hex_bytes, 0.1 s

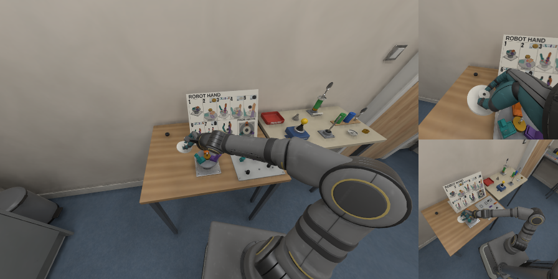R -105 457 409, -67 75 0, 2 2 100, 8, tips 14 27 104, 13 58 105, 5 38 54. Base. Head 9 46. Camera 635, 0 72 70, 100 0 0

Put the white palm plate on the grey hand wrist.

6F68437DC7D176A83DFFF80180D8008007F3800800800800800800800800800
